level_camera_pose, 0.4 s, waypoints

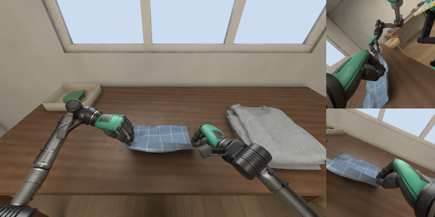R 120 417 321, -34 89 30, 0 -32 95, 0, tips 15 38 126, 20 52 126, 4 51 126, -12 47 121, -28 49 109. L -133 416 322, 50 86 -10, -84 51 18, 0, tips 12 -40 124, 22 -47 125, 4 -50 127, -13 -47 121, -28 -48 109. Base. Head 0 32. Camera 1323, 0 62 78, 100 0 0
R530604330466589530500468595000t500500500i500500500m500500500r500500500l500500500 L467604330550586490416551518000t500500500i500500500m500500500r500500500l500500500 B500500500 E500500

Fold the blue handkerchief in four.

R530607325466589532500466594000t502519493i499489496m500495498 L467607325548587487416549522000t504485494i498508496m500507496
